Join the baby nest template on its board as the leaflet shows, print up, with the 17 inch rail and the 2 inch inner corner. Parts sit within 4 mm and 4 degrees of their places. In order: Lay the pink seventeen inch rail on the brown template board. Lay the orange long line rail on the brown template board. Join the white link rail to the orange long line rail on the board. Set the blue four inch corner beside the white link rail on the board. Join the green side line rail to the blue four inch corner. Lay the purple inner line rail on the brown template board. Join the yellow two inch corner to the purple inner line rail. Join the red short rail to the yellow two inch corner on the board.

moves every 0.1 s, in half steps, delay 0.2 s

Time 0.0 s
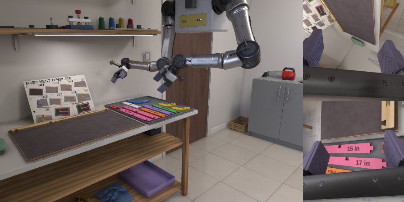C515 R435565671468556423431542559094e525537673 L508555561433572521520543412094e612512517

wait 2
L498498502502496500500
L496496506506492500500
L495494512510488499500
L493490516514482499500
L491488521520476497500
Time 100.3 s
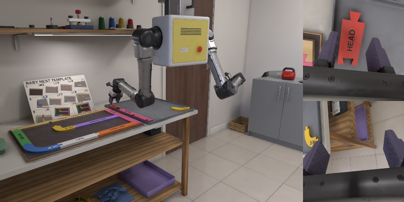C515 R632592693428555542567542561094e618573607 L426610678468587537576500566050e489583597

hold
L492522507
L485542513500498502500
L487542511
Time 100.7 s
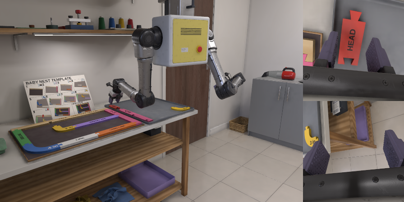C515 R632592693428555542567542561094e618573607 L426610678468587537576500565050e490584596

L494530504
L500518500
hold
hold
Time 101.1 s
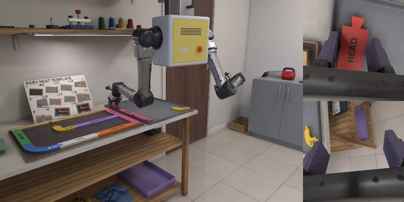C515 R632592693428555542567542561094e618573607 L424618680467587537575501566050e488583597

hold
L500500500500500500460
L500500500500500500460
L500500500500500500460
hold
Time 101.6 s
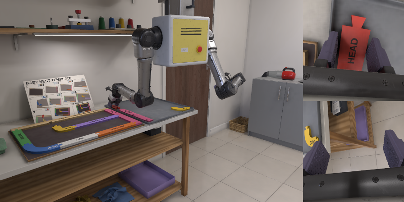C515 R632592693428556542567542561094e618573607 L424619680467587537575501566050e488583597

L500500500500500500460
L500500500500500500490
L500488500500500500490
L500468500500500500490
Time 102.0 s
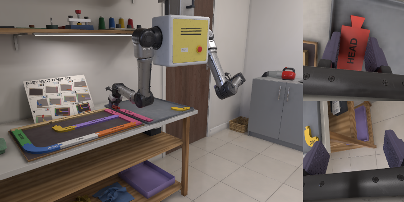C515 R632592693428555542567542561094e618573607 L424619680467587537575501566043e488583597

L499452484
L497448452502502500500
L490462414e512510441
L485480387504500500500
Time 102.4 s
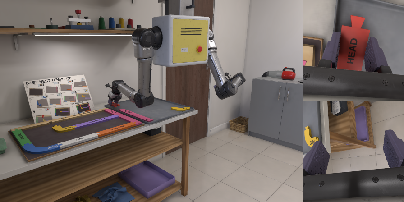C515 R632592693428555542567542561094e618573607 L424611678467586538575500566043e488583597

L476492375504500500500
L470498374504502498500
L460500376504502498500
L454500379504500500500
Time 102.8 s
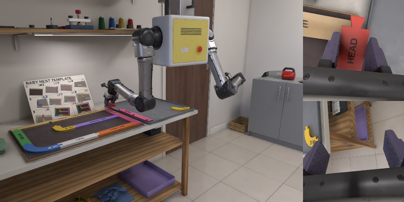C515 R632592693428556542567542561094e618573607 L420607654467586540576498565043e490585581

L446500381504500500500
L439500386504502500500
L429500392504502500500e465480426
L421500397504500500500e460480438
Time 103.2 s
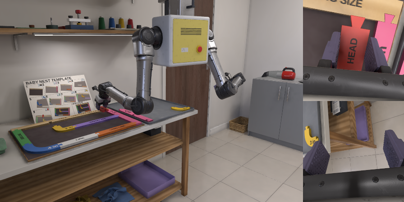C515 R632592693428556542567542561094e618573607 L410607629469585543576495564043e487584560

L416500403504500500500e450476445
L408498410504500500500e441474454
L401498418504500500500e432474466
L395498425504500500500e426472477
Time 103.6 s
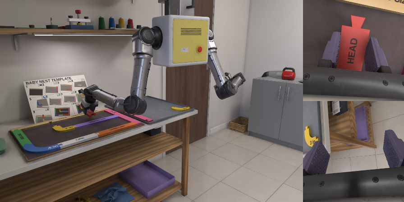C515 R632592693428555542567542561094e618573607 L393607608469583546577493564043e478579546

L389498431504500500500e419470487
L386498437504500500500e412468498
L386502447e410466508
L393506455502500500500e411464518
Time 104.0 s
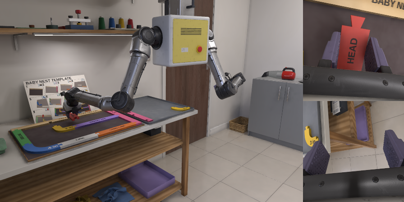C515 R632592693428556542567542561094e618573607 L370607592470582549577490563043e462573540

L410512466502500500500e421468525
L428516477502500500500
L455514487
L482508495
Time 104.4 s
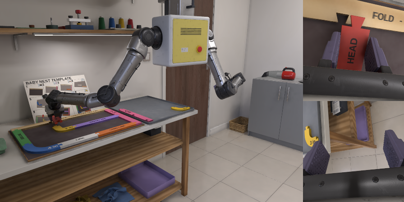C515 R632592693428555542567542561094e618573607 L348609584471581551577488562043e444566544

hold
hold
hold
L500508502502502502500
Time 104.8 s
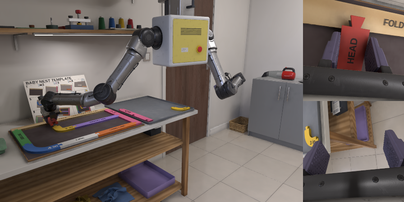C515 R632592693428556542567542561094e618573607 L344610582471581551577488562043e438563546

L502514502
L502514500504500502500
L502508500504498504500
L502506502502496502500
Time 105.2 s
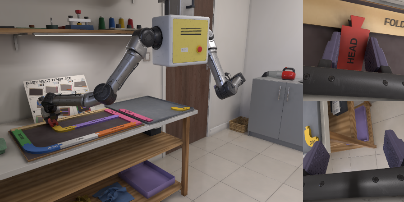C515 R632592693428556542567542561094e618573607 L345612583470580553578488562043e438564547

L506506504500494502500
L510508501500494500500
L512508499
L512510495498500500500
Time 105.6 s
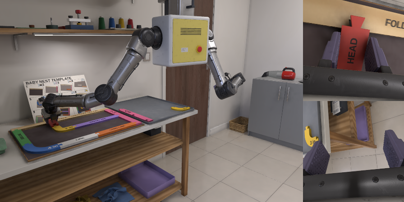C515 R631592693428555542567542561094e618573607 L345613583467579552576489564043e441565547

L508508493496502500500
L506512496492502499500
L504512500490502497500
hold
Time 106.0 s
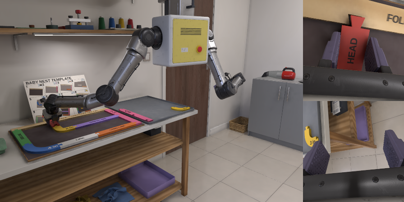C515 R632592693428555542567542561094e618573607 L346614582468580551576490564043e441565546

hold
L498506498498496500500
L494506498500490500500
L492506501498490500500
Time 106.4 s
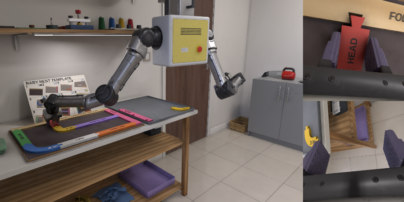C515 R632592693428555542567542561094e618573607 L346615582469582548577492564043e441565546

L492508505496494500500
L492512505492498503500
L494514502490500503500
L498512502488500503500
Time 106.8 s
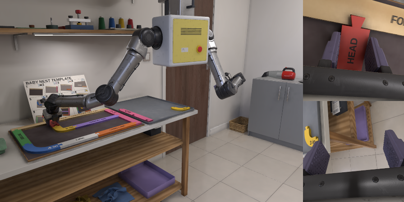C515 R632592693428555542567542561094e618573607 L345616582467583544574494567043e440565547

L498510502490502505500
L500506500494504502500
hold
hold
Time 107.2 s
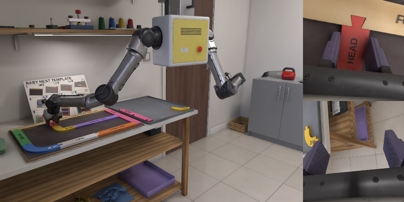C515 R632592693428556542567542561094e618573607 L345617582466585539576500566043e440565547

hold
L502504500500500500523
hold
hold
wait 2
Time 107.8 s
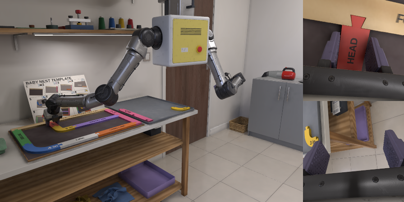C515 R632592693428555542567542561094e618573607 L345617582466585539576500565053e440565547

hold
L502494504
L502480502
L505456492
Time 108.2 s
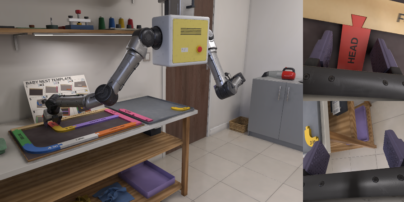C515 R632592693428555542567542561094e618573607 L346617582466585539576500565066e440565547

L517434477
L526432466
L532442464
L532452466
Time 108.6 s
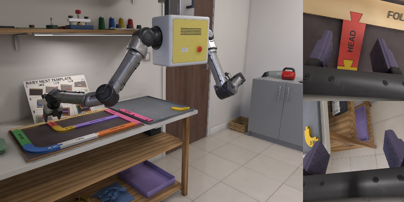C515 R632592693428555542567542561094e618573607 L349605578466585539576501565066e444564540

L530454466
L533452460
L539450453
L539456455e534494466
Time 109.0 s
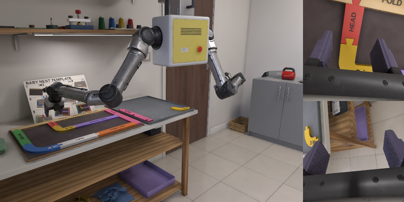C515 R632592693428555542567542561094e618573607 L355596572466585539576500565066e448562533

L528470468e525498478
L513482485
L504494496
hold
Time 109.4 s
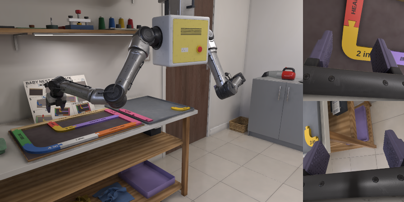C515 R632592693428555542567542561094e618573607 L362588564466585539576500565066e456561525

hold
L500500500
hold
hold
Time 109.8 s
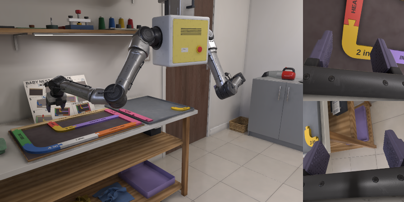C515 R632592693428556542567542561094e618573607 L362588563466585539576500565066e456561525

hold
hold
hold
hold
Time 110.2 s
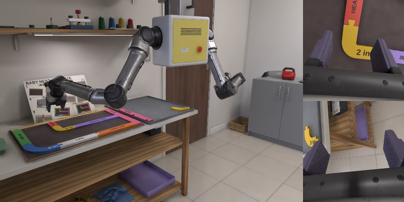C515 R632592693428556542567542561094e618573607 L362588563466585539576500565066e456561525

done
